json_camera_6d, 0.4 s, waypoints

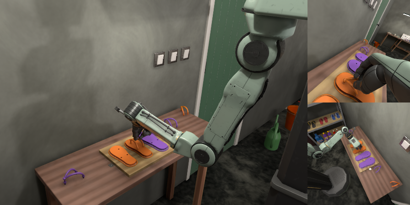R -81 173 1314, -25 80 55, 61 -31 73, 7, tips 19 43 149, 30 69 150, 8 69 150, -13 48 80. Camera 1616, 5 -90 -43
{"arm": {"position": [-0.081, 0.173, 1.314], "rotation": [-0.747, -0.522, 0.411, 0.615, -0.307, 0.726], "gripper": 0.007, "thumb": [0.019, 0.043, 0.149], "index": [0.030, 0.069, 0.150], "middle": [0.008, 0.069, 0.150], "ring": [-0.013, 0.048, 0.080]}}

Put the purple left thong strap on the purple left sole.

{"arm": {"position": [-0.086, 0.161, 1.302], "rotation": [-0.762, -0.514, 0.393, 0.594, -0.315, 0.740], "gripper": 0.017, "thumb": [0.019, 0.037, 0.149], "index": [0.030, 0.075, 0.150], "middle": [0.008, 0.075, 0.150], "ring": [-0.013, 0.048, 0.080]}}
